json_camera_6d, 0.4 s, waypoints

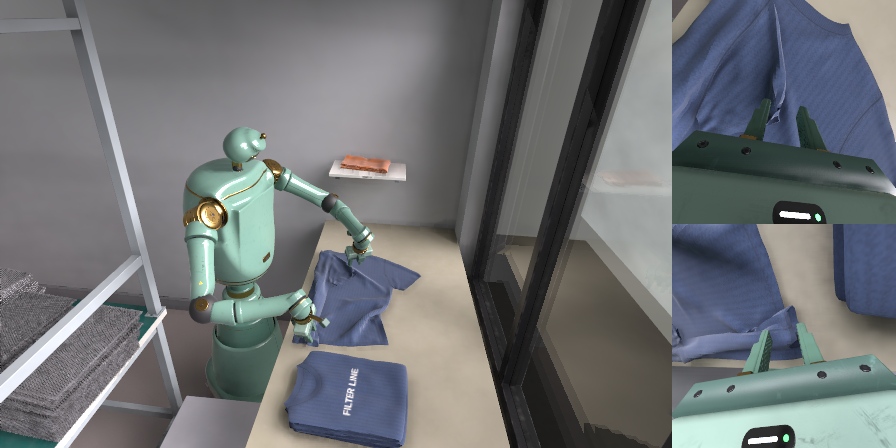R -89 395 1430, 16 68 72, -22 73 -65, 36. L 86 178 1828, -13 60 79, 95 -14 27, 37. Base. Camera 1877, 1 -88 -47
{"right": {"position": [-0.089, 0.395, 1.430], "rotation": [0.963, 0.049, -0.265, -0.216, 0.733, -0.645], "gripper": 0.036}, "left": {"position": [0.086, 0.178, 1.828], "rotation": [-0.268, -0.789, 0.552, 0.954, -0.138, 0.266], "gripper": 0.037}, "base": [0.000, 0.000, 0.000]}

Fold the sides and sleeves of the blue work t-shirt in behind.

{"right": {"position": [-0.089, 0.396, 1.434], "rotation": [0.963, 0.045, -0.264, -0.218, 0.706, -0.674], "gripper": 0.036}, "left": {"position": [0.084, 0.185, 1.830], "rotation": [-0.269, -0.789, 0.552, 0.954, -0.138, 0.266], "gripper": 0.037}, "base": [0.000, 0.000, 0.000]}
